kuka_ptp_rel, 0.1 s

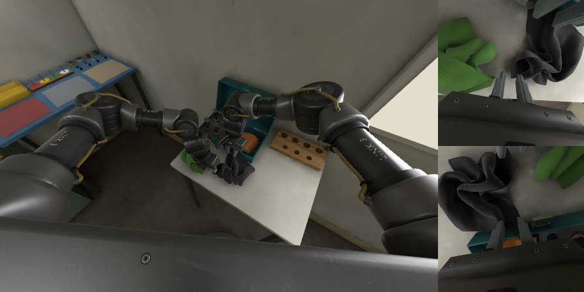R joints 82 -4 -114 65 -65 3 10, 541 -17 43, -2 1 -100, 48 88 0, 28. L joints 73 20 -103 100 -60 -16 140, 450 67 37, 1 -24 -97, -43 -88 21, 22. Torso joints 827. Base. Head 5 55. Camera 122 6 692, 57 5 -82, 9 -100 0

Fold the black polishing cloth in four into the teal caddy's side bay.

R: PTP_REL {A1 -0.76, A2 -0.28, A3 -0.44, A4 -1.09, A5 0.58, A6 -0.06, A7 -0.61}
L: PTP_REL {A1 -0.49, A2 -0.29, A3 -0.14, A4 -0.86, A5 0.42, A6 -0.12, A7 -0.64}
